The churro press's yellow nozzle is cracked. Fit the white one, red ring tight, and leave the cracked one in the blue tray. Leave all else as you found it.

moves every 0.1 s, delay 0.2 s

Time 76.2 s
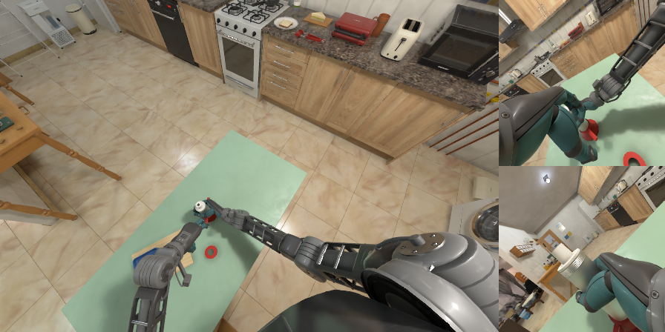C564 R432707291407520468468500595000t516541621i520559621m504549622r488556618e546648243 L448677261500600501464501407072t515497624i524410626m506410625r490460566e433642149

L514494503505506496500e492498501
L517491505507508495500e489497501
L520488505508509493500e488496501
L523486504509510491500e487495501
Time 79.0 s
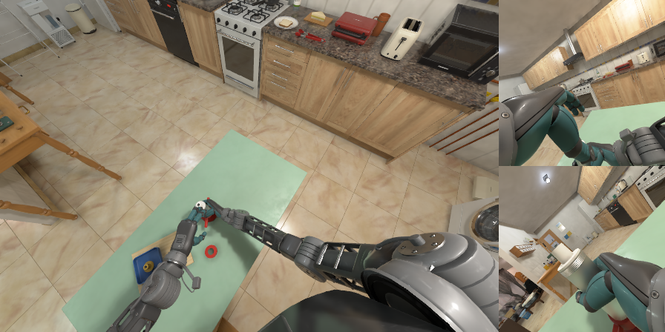C564 R432707290407520468468500595000t516541621i521559621m505549623r488556618e546648243 L454665269524587544502545411072t515497624i524410626m506410625r490460566e393613153

L484526471482499509500
Ri500491497m500496498 L488521473484500507500
L490516477486500506500
L493512481489500505500
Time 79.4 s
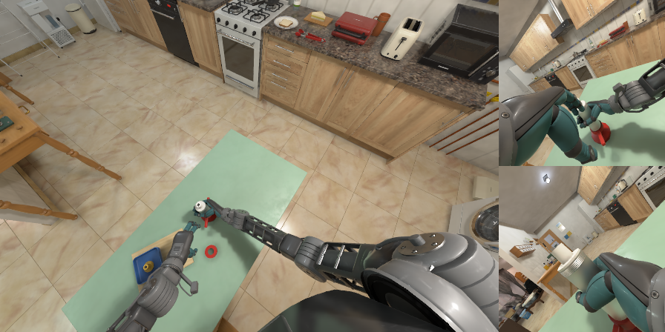C564 R432707290407520468468500595000t515541621i521560622m504549622r488556618e546648243 L445678257508598518501518402072t515497624i524410626m506410625r490460566e390608153

L495508486492500503500
L497505492495500502500
L499502497
hold
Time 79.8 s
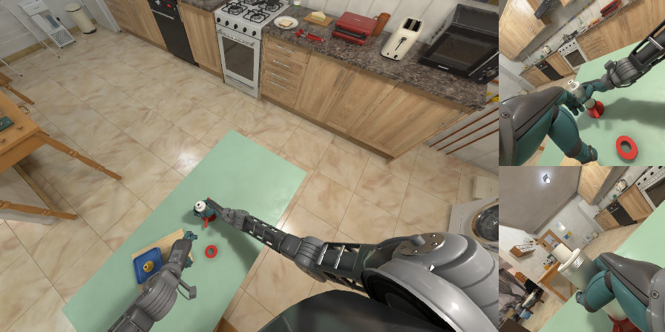C564 R432707290407520468468500595000t515541621i521559621m504549622r488556618e546648243 L441684248501600502500502400072t515497624i524410626m506410625r490460566e389606153

hold
hold
L504514500500503500500
L508529499500507500500
